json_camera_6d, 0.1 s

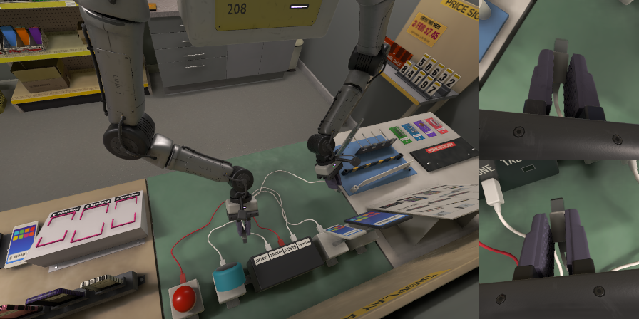R 13 230 708, 8 98 16, -98 11 -19, 14. L 366 93 838, 42 85 31, -72 53 -45, 14. Base. Camera 788, 8 -58 -81
{"right": {"position": [0.013, 0.230, 0.708], "rotation": [0.202, 0.140, -0.969, -0.976, 0.111, -0.188], "gripper": 0.014}, "left": {"position": [0.366, 0.093, 0.838], "rotation": [0.548, 0.035, -0.836, -0.722, 0.526, -0.451], "gripper": 0.014}, "base": [0.000, 0.000, 0.000]}

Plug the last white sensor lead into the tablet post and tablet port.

{"right": {"position": [0.034, 0.253, 0.708], "rotation": [0.268, 0.128, -0.955, -0.949, 0.203, -0.239], "gripper": 0.000}, "left": {"position": [0.376, 0.119, 0.821], "rotation": [0.455, 0.090, -0.886, -0.825, 0.417, -0.382], "gripper": 0.000}, "base": [0.000, 0.000, 0.000]}
